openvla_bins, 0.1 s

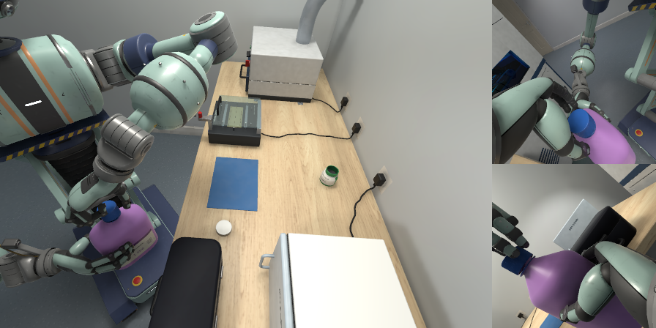R -334 186 576, 65 -53 54, 76 52 -40, 70, tips 12 7 124, 21 91 126, 4 92 125, -13 93 122. L -313 107 501, -5 67 74, 87 -33 36, 62, tips 15 -8 124, 24 -85 125, 6 -85 125, -10 -40 66. Camera 697, 5 -67 -74

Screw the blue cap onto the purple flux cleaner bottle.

128 128 128 128 128 128 145 128 128 128 128 128 128 128 128 128 128 128 128 128 128 128 130 108 106 166 128 128 128 128 128 128 128 128 128 128 128 128
